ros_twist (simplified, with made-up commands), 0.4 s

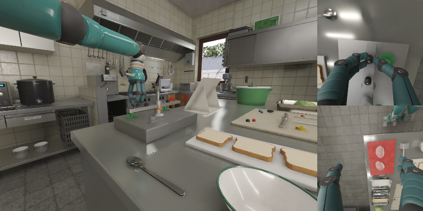R 385 -456 445, 0 0 -100, 0 100 0, 126, tips 0 -75 146, 12 74 147, -12 74 147. L 505 547 140, -16 -9 -98, -3 100 -8, 11, tips 0 15 145, 12 -12 147, -12 -14 146. Base. Head 45 10. Camera 173 66 227, 70 70 -17, 71 -71 0

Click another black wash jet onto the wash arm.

right_twist: {linear: {x: 0.000, y: 0.000, z: 0.000}, angular: {x: 0.00, y: 0.00, z: 0.00}}
right_gripper: {position: 0.126}
right_thumb: {thumb_x: 0.000, thumb_y: 0.000, thumb_z: 0.000}
right_index: {index_x: 0.000, index_y: 0.000, index_z: 0.000}
right_middle: {middle_x: 0.000, middle_y: 0.000, middle_z: 0.000}
left_twist: {linear: {x: -0.007, y: -0.001, z: -0.014}, angular: {x: 0.00, y: 0.00, z: 0.00}}
left_gripper: {position: 0.000}
left_thumb: {thumb_x: 0.000, thumb_y: 0.000, thumb_z: 0.000}
left_index: {index_x: 0.000, index_y: 0.000, index_z: 0.000}
left_middle: {middle_x: 0.000, middle_y: 0.000, middle_z: 0.000}
cmd_vel: {linear: {x: 0.000, y: 0.000}, angular: {z: 0.000}}
head: {pan: 0.00, tilt: 0.00}
